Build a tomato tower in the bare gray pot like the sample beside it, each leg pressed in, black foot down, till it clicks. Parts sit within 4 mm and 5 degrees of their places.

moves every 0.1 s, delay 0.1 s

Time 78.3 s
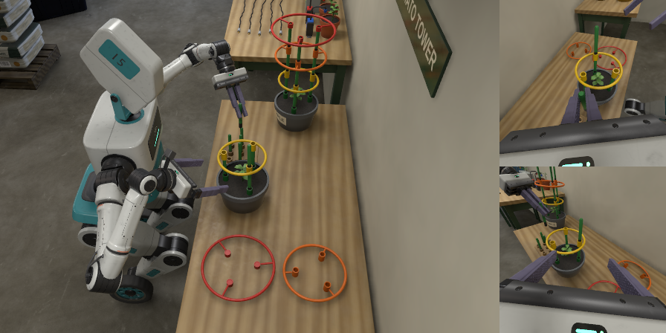C547 R472751471565552555562505422128e398769390 L494756549533569436411500455013e440749647

L493480451500496499500
L492486459499496500500
L494490469e511483479
L497495483499499500500
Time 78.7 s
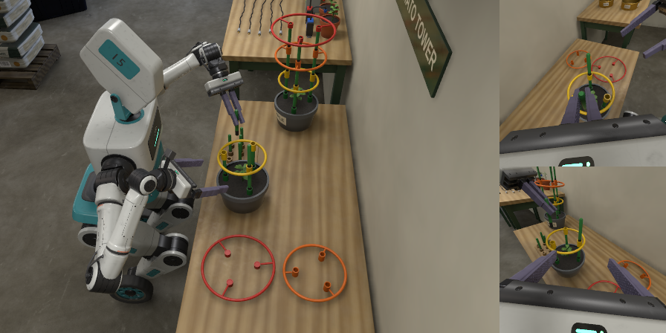C547 R472751471565552555562505422128e398769390 L491747528537569438414500449013e452739633

L498498494
hold
L500500501
hold
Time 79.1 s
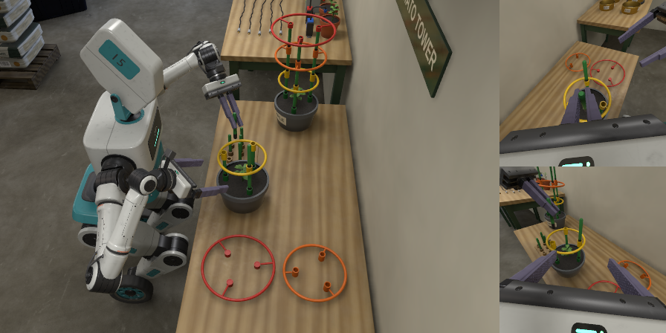C547 R472751471565552555562505422128e398769390 L490746523538569438414500448013e453736630

hold
L491502490
L481504480
L476506474
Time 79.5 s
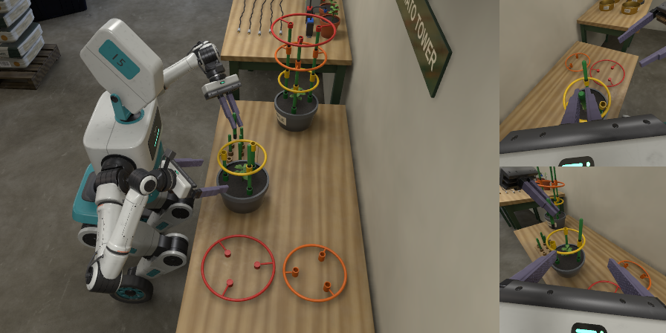C547 R472751471565552555562505422128e398769390 L489746522537569438414500448013e453736629

L477508475
L485511484
L494513494
L499513500
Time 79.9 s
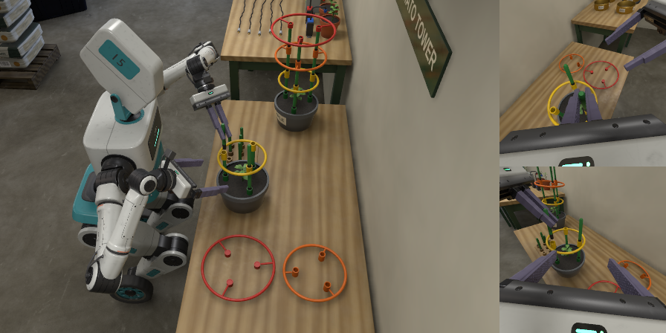C547 R472751471565552555562505422128e398769390 L480749512538569438415500448013e456733623

L500511501
L500511500
L500512500
L500513500
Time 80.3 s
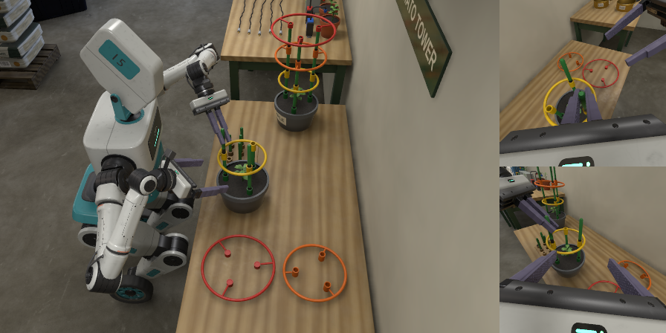C547 R472751471565552555562505422128e398769390 L480755512538569438414500448013e456736624

L500513500
L500518500
L500523500
L501523500
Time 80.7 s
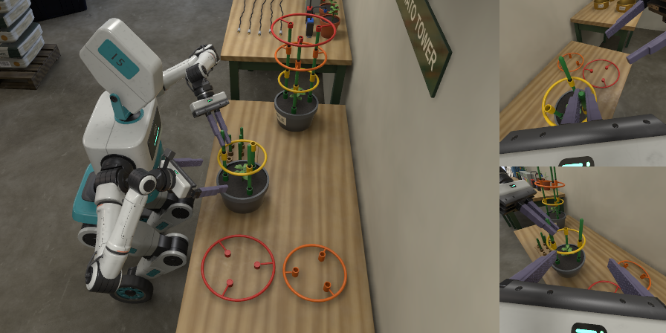C547 R471750471565552555562504422128e398769390 L480756512539567437414500448013e456738625

L501522500
L501516500
L501510501
L501502501
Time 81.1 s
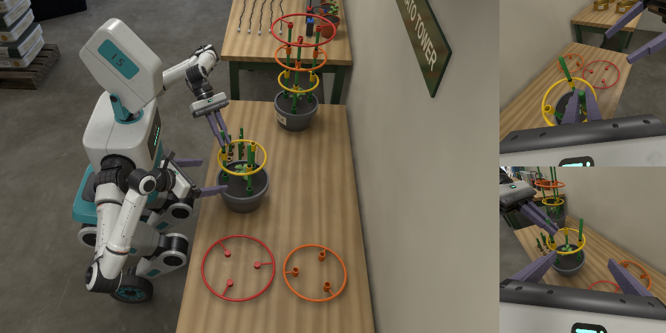C547 R471751471565552555562504422128e398769390 L480757512539567436414500448013e456738625

L500496501
L500494501
L500496501
hold
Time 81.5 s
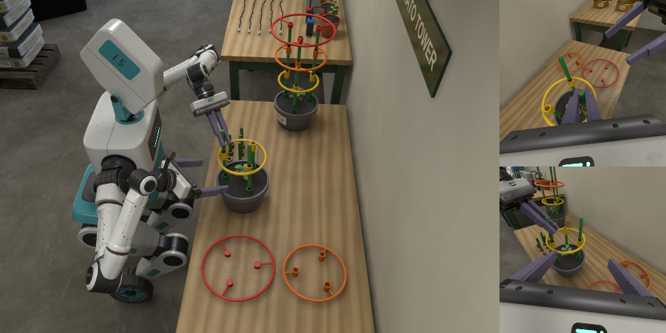C547 R472751471565552555562505422128e398769390 L480756512537568437414499448013e457737624

L500499501
hold
L500502501
L500505501501500499517
hold
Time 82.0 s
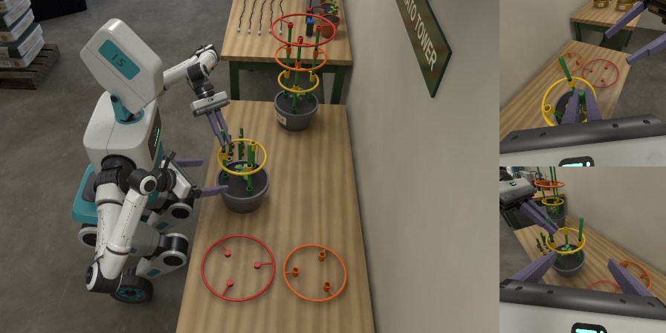C547 R472751471565552555562505422128e398769390 L480756512538568437414500448013e457737624

L500502501501500500500
hold
hold
hold
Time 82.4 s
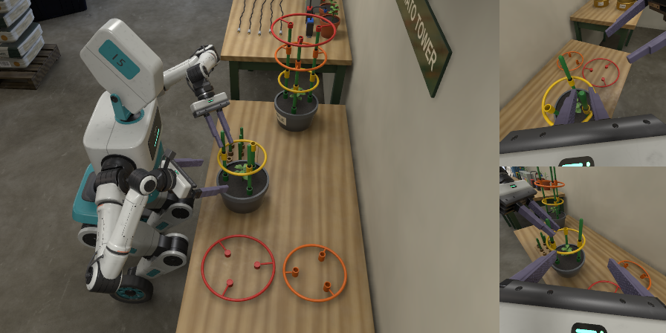C547 R472751471565552555562505422128e398769390 L480757512538569438414500448030e457738624

hold
hold
L495488509
L490477519
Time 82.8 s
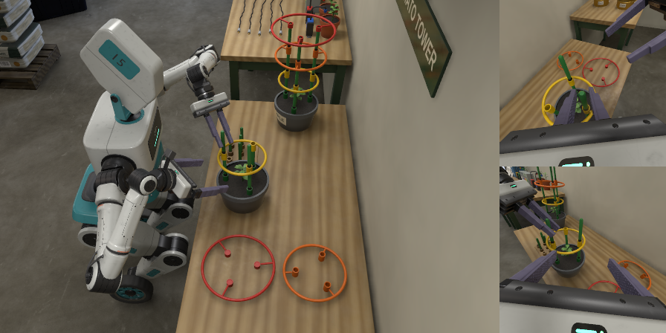C547 R472751471565552555562505422128e398769390 L480757513537569438414500448030e457738624

L487479529500501500500
L489490535
L496511539500502500500
L502530539500503500500e472530540
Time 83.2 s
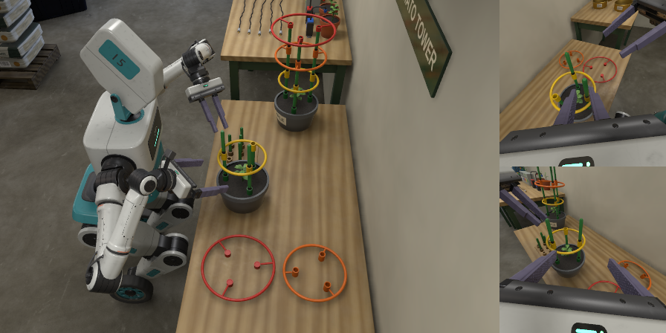C547 R472751471565552555563505422128e398769390 L475750526537568437414501449030e450737633

L504540539500504501500e466532539
L504540538500504501500e461529536
L504540538500503500500
L504540539501503500500
